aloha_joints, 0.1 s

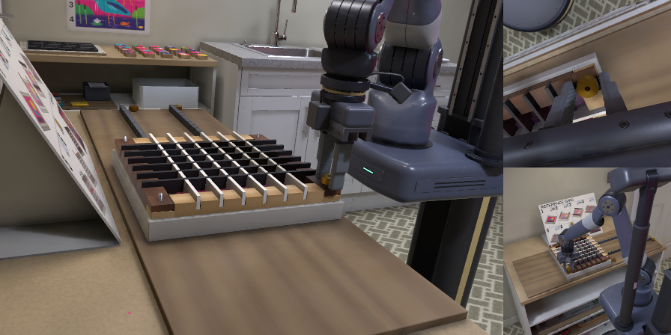R joints -40 33 99 0 48 -139, 369 259 79, 0 -1 -100, 2 100 -1, 33. Torso joints 534. Base. Camera 740 858 329, -35 -87 -34, -94 34 9
[-0.698, 0.576, 1.728, -0.006, 0.840, -2.423, 0.30, 0.534, 0.000, 0.000, 0.000]

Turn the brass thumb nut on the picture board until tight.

[-0.697, 0.575, 1.728, -0.008, 0.840, -2.859, 0.30, 0.534, 0.000, 0.000, 0.000]
